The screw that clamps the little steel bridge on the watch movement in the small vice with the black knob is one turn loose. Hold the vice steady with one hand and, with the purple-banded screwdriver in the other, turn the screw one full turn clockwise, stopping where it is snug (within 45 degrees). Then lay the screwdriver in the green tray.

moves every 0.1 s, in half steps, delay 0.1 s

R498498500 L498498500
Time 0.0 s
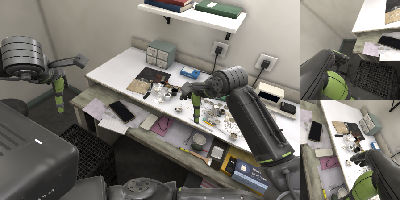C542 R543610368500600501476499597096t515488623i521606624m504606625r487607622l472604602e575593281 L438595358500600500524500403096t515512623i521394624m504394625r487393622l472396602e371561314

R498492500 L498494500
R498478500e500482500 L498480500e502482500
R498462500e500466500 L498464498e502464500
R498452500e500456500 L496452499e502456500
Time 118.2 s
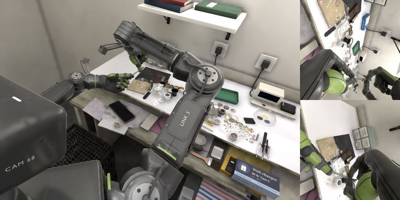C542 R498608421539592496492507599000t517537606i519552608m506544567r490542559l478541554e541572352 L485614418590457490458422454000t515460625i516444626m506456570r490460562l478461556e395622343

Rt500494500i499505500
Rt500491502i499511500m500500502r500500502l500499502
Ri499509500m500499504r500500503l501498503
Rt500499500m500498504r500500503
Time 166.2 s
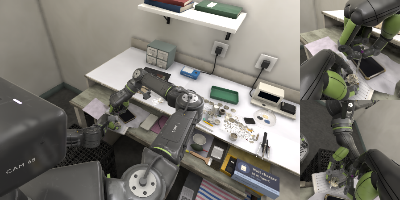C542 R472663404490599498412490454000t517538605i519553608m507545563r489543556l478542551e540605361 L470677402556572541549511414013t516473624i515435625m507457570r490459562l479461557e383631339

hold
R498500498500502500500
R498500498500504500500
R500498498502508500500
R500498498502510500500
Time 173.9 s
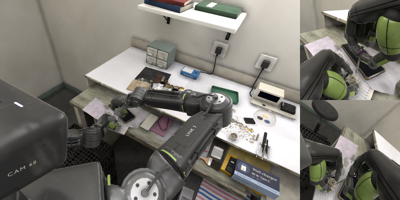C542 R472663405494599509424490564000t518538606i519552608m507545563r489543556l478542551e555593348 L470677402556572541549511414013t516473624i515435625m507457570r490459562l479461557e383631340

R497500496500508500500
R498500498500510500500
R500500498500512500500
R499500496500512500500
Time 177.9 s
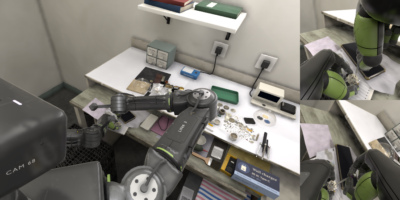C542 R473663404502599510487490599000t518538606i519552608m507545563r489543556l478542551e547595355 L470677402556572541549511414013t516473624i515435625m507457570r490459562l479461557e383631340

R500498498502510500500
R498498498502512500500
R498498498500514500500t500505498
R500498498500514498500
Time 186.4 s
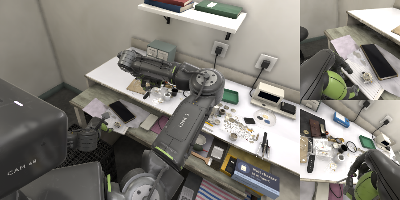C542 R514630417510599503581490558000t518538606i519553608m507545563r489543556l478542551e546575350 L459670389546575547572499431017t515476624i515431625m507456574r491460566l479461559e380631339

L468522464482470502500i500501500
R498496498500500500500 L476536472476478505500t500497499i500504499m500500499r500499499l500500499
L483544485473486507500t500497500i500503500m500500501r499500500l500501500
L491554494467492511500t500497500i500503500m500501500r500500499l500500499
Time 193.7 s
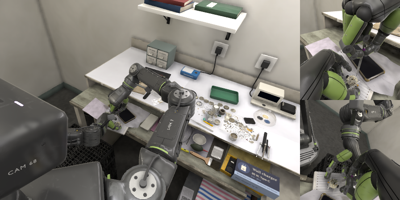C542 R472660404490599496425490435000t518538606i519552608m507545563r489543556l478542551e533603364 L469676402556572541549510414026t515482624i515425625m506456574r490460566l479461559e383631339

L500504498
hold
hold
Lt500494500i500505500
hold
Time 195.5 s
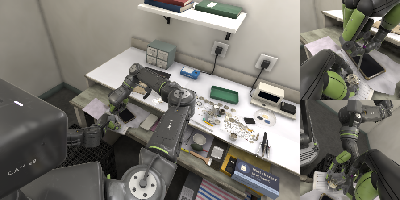C542 R472660404490599496425490435000t518538606i519552608m507545563r489543556l478542551e533603364 L470677402556572541549510414013t515474624i516435626m506456571r490459563l478461558e383631340

R496504501500502500500
R496506501
R498506500500502500500
R500504500502504500500
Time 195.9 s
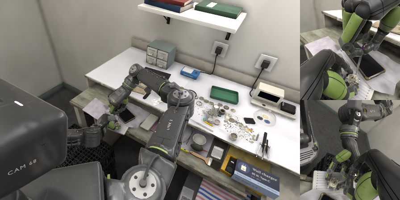C542 R472662405490599496424490436000t518538606i519552608m507545563r489543556l478542551e533604364 L470677402556572541549510414013t515474624i516435626m506456571r490459563l478461558e383631340

R500502498
R500500498500502500500
R497500496
R497500496500502500500
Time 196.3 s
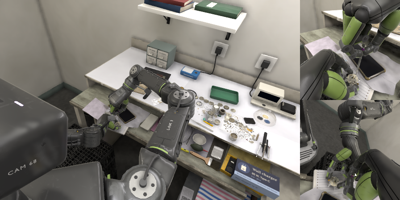C542 R472662405490599497423490437000t518538606i519552608m507545563r489543556l478542551e533604364 L470677402556572541549510414013t515474624i516435626m506456571r490459563l478461558e383631340

hold
hold
hold
R500498498
R502500498
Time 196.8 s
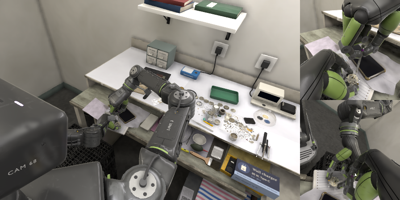C542 R472663405490599497422490438000t518538606i519552608m507545563r489543556l478542551e534604364 L470677402556572541549510414013t515474624i516435626m506456571r490459563l478461558e383631340

hold
R499500496
hold
R498498498500502500500
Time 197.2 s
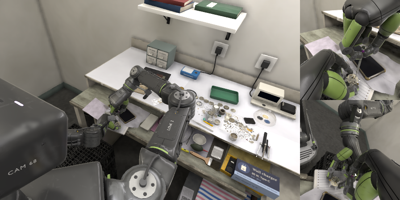C542 R472663405490599497422490438000t518538606i519552608m507545563r489543556l478542551e534604364 L470677402556572541549510414013t515474624i516435626m506456571r490459563l478461558e383631340

hold
hold
R499498496
hold
hold
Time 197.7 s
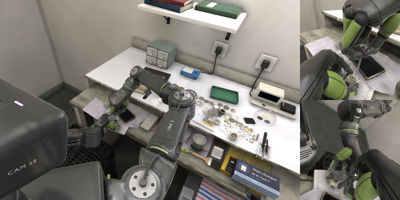C542 R472663405490599497422490438000t518538606i519552608m507545563r489543556l478542551e534605364 L470677402556572541549510414013t515474624i516435626m506456571r490459563l478461558e383631340

hold
R497498496
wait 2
R500498498
R502498500
hold
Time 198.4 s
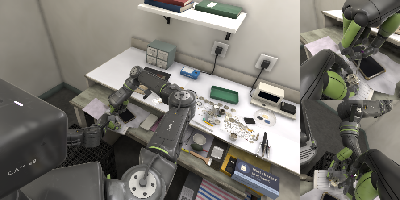C542 R472663405490599497422490438000t518538606i519552608m507545563r489543556l478542551e534605364 L470677402556572541549510414013t515474624i516435626m506456571r490459563l478461558e383631340

hold
R497498496
R497498495
hold
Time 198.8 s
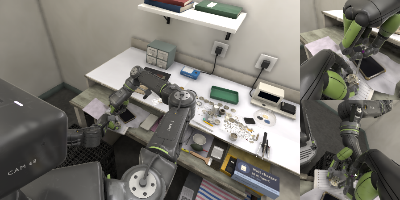C542 R472663405489599497422490438000t518538606i519552608m507545563r489543556l478542551e534605364 L470677402556572541549510414013t515474624i516435626m506456571r490459563l478461558e383631340

hold
R500498500500502500500
hold
hold
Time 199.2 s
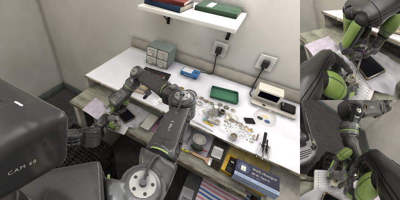C542 R472663405489599497421490439000t518538606i519552608m507545563r489543556l478542551e534605364 L470677402556572541549510414013t515474624i516435626m506456571r490459563l478461558e383631340

hold
hold
R497498496
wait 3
R500498498
R500498498500502498500
hold
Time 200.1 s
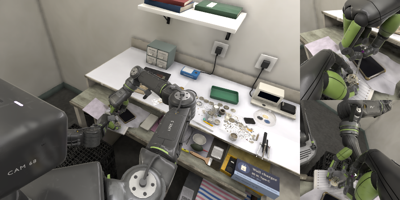C542 R472663405490599497421490439000t518538606i519552608m507545563r489543556l478542551e534605364 L470677402556572541549510414013t515474624i516435626m506456571r490459563l478461558e383631340

hold
R497500496
hold
hold
hold
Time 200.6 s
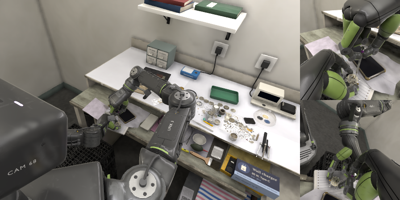C542 R472663405490599497421490440000t518538606i519552608m507545563r489543556l478542551e534605364 L470677402556572541549510414013t515474624i516435626m506456571r490459563l478461558e383631340

R500498498
hold
hold
R499500496502502500500
hold
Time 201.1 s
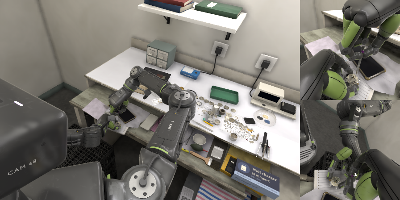C542 R472663405490599497421490440000t518538606i519552608m507545563r489543556l478542551e534605364 L470677402556572541549510414013t515474624i516435626m506456571r490459563l478461558e383631340

hold
hold
R498500498500502500500
R498500498500504500500
R500500498500508500500
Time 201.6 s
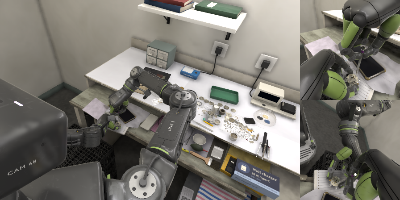C542 R472664405490599497419491442000t518538606i519552608m507545563r489543556l478542551e535605363 L470677402556572541549510414013t515474624i516435626m506456571r490459563l478461558e383631340

R500500498500510500500
R500498498500510500500
R500498498500510500500
R499500496500510500500
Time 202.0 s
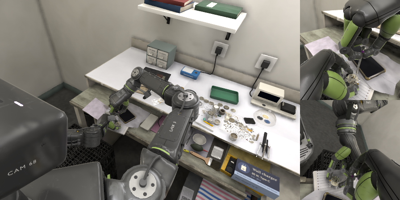C542 R472663405490599498415490448000t518538606i519552608m507545563r489543556l478542551e537605362 L470677402556572541549510414013t515474624i516435626m506456571r490459563l478461558e383631340

R497500496500510502500
R498498498500510500500e507496495
R500498498500510500500e507494495
R500500498500510500500e509498494
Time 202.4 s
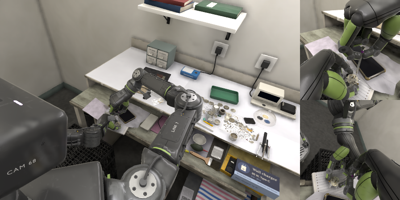C542 R472663405490599499412490454000t518538606i519552608m507545563r489543556l478542551e539604361 L470677402556572541549510414013t515474624i516435626m506456571r490459563l478461558e383631340

R500500498500510500500e509500494
R497498496500510500500
R498498498500510500500
R500500498500510500500
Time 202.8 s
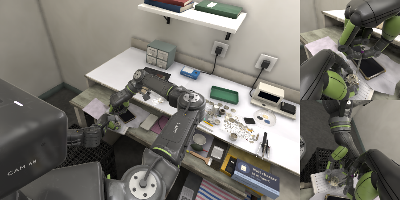C542 R472663405489599499409490460000t518538606i519552608m507545563r489543556l478542551e541603360 L470677402556572541549510414013t515474624i516435626m506456571r490459563l478461558e383631340

R500498498500510500500
R499498496500510500500t501503499i500495497
R497500496502510500500
R498500498502512500500
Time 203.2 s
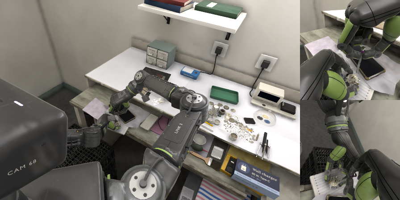C542 R472663405489599500406490467000t518537606i519552608m507545563r489543556l478542551e543603359 L470677402556572541549510414013t515474624i516435626m506456571r490459563l478461558e383631340

R500498498500510500500
R500498498500510500500
R498498498500510500500
R498498498500510500500
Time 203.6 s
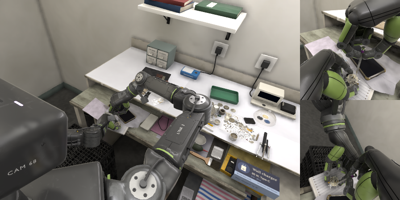C542 R472663405489599501404490475000t518537606i519552607m507545563r489543556l478542551e545603357 L470677402556572541549510414013t515474624i516435626m506456571r490459563l478461558e383631340

R500500498500510500500
R500500498500510500500
R499500496500510500500
R499498496500510500500
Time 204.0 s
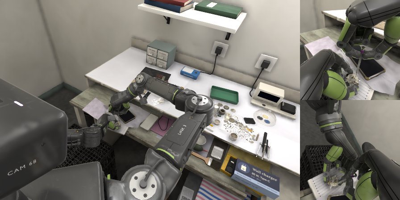C542 R472663405489599502402490483000t518537606i519552607m507545563r489543556l478542551e547603356 L470677402556572541549510414013t515474624i516435626m506456571r490459563l478461558e383631340

R499498496500510500500
R498500498500512500500
R498500498500510500500
R500500498500510500500e504492497
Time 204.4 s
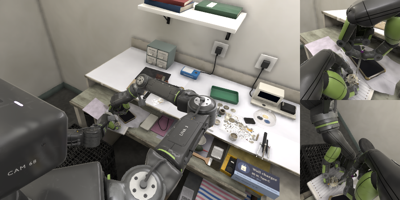C542 R472663405489599502401490491000t518537606i519552607m507545563r489543556l478542551e549602355 L470677402556572541549510414013t515474624i516435626m506456571r490459563l478461558e383631340

R500498498500510500500
R500498498502510500500
R499500496502510500500t501505498i501496498
R499500496500510500500
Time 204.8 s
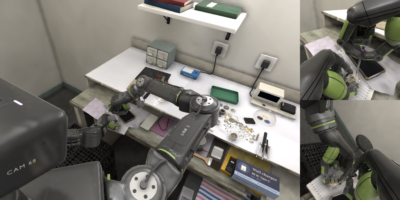C542 R472663405489599504401490498000t518537606i519552607m507545563r489543556l478542551e551601353 L470677402556572541549510414013t515474624i516435626m506456571r490459563l478461558e383631340

R498500498500510498500
R498500498500510498500
R500500498500510500500
R500500498500510500500
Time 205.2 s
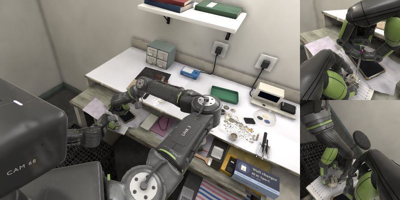C542 R472663405490599504401490506000t518537606i519552607m507545563r489543556l478542551e552600353 L470677402556572541549510414013t515474624i516435626m506456571r490459563l478461558e383631340

R499500496500510500500
R499500496500510500500
R500500498500510500500
hold
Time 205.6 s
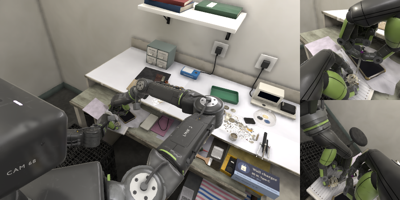C542 R472663405490599505401490512000t518537606i519552607m507545563r489543556l478542551e552599352 L470677402556572541549510414013t515474624i516435626m506456571r490459563l478461558e383631340

hold
hold
R497500496500502500500
R499500496500506500500
R499500496500508500500
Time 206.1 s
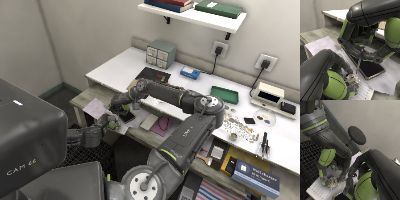C542 R472663405490599505402489515000t518537606i519552607m507545563r489543556l478542551e553599351 L470677402556572541549510414013t515474624i516435626m506456571r490459563l478461558e383631340

R500500498500508500500
R500500498500510498500
R500500498500510498500
R499500496502510500500
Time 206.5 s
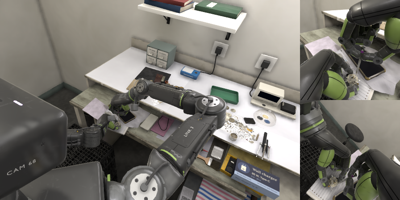C542 R472663405491599505403490522000t518537606i519552607m507545563r489543556l478542551e554598351 L470677402556572541549510414013t515474624i516435626m506456571r490459563l478461558e383631340

R499500496502510500500
R500500498500510500500
R500500498500510500500e500488498
R500500498500510500500
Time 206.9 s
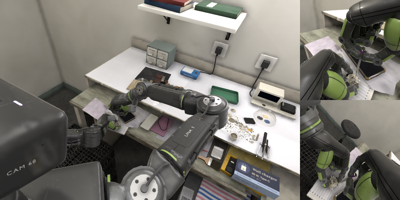C542 R472663405491599506405489529000t518537606i519552607m507545563r489543556l478542551e554596350 L470677402556572541549510414013t515474624i516435626m506456571r490459563l478461558e383631340

R499500496500510498500
R500500498500510498500
R498500498500510500500
R499500496500510500500
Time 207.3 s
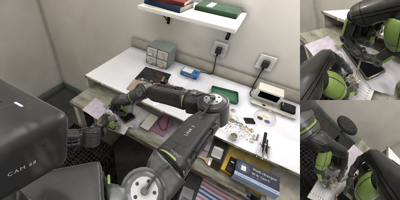C542 R473663405492599507407490536000t518537606i519552607m507545563r489543556l478542551e554594349 L470677402556572541549510414013t515474624i516435626m506456571r490459563l478461558e383631340

R499500496500510500500
R500500498502512500500e504502497
R500500498502510498500
R500500498500510498500
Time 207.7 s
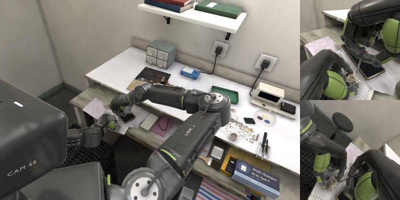C542 R473663405492599508410489542000t518537606i519552607m507545563r489543556l478542551e555593349 L470677402556572541549510414013t515474624i516435626m506456571r490459563l478461558e383631340

R497500496500510500500
R497500496500510500500e504500497
R500500498500510500500e502508500
R500500498500510498500e502506500
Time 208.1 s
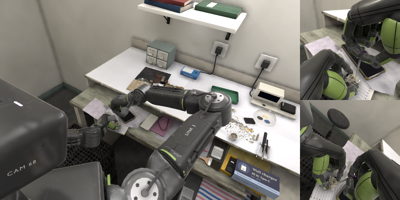C542 R472663405492599508414489550000t518537606i519552607m507545563r489543556l478542551e555593348 L470677402556572541549510414013t515474624i516435626m506456571r490459563l478461558e383631340

R500500498502510498500
R500500498502512500500
R499500496500512500500
R500500498500510500500
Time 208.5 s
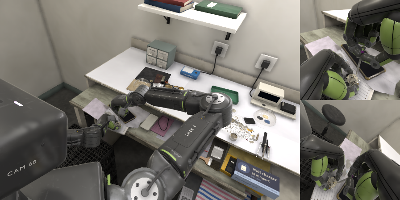C542 R473663405493599509418489556000t518537606i519552607m507545563r489543556l478542551e556593348 L470677402556572541549510414013t515474624i516435626m506456571r490459563l478461558e383631340

R498500498500510500500
R498500498500510500500
R500500498500510498500
R500500498502510498500
